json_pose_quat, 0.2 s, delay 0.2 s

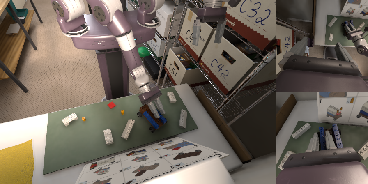R 497 109 67, 78 27 -56, 33 -94 0, 25. L 354 339 328, 42 -3 -91, -10 -99 -1, 94. Base. Camera 772 -114 645, -58 22 -79, 30 95 5
{"right": {"position": [0.497, 0.109, 0.067], "rotation": [0.080, -0.872, -0.148, -0.460], "gripper": 0.025}, "left": {"position": [0.354, 0.339, 0.328], "rotation": [0.004, 0.975, -0.051, 0.216], "gripper": 0.094}, "base": [0.000, 0.000, 0.000]}

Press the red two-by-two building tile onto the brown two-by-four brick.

{"right": {"position": [0.489, 0.079, 0.101], "rotation": [0.067, -0.871, -0.171, -0.456]}, "left": {"position": [0.355, 0.287, 0.298], "rotation": [0.015, 0.969, -0.084, 0.231], "gripper": 0.053}}
